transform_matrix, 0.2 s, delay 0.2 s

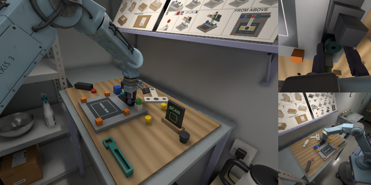R 590 -197 63, -1 0 -100, 96 -27 0, 31. Camera 43 -358 392, 87 19 -44, 24 -97 5
matrix: 0.269 0.963 -0.005 0.590 0.963 -0.269 -0.001 -0.197 -0.002 -0.005 -1.000 0.063; gripper: 0.031

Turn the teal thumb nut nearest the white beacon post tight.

matrix: 0.269 0.963 0.002 0.592 0.963 -0.269 0.002 -0.197 0.002 0.001 -1.000 0.063; gripper: 0.024
